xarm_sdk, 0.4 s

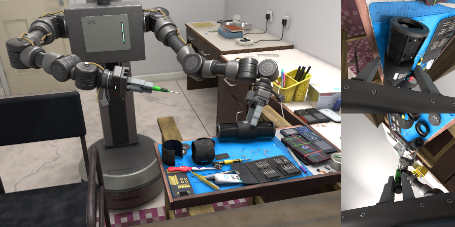R 684 133 229, 18 96 -23, -53 -10 -84, 16. L 707 498 60, 43 -45 -79, 84 -13 53, 78. Camera 1620 47 611, -88 15 -46, 18 98 -3
right.set_servo_cartesian([684.2, 133.3, 229.2, -105.1, 29.5, -18.1])
right.set_gripper_position(121)
left.set_servo_cartesian([707.1, 497.5, 60.4, 146.0, 18.8, 69.1])
left.set_gripper_position(606)

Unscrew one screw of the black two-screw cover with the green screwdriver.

right.set_servo_cartesian([684.1, 133.2, 229.4, -105.0, 29.5, -18.1])
right.set_gripper_position(0)
left.set_servo_cartesian([717.8, 486.6, 41.4, 146.0, 18.7, 69.1])
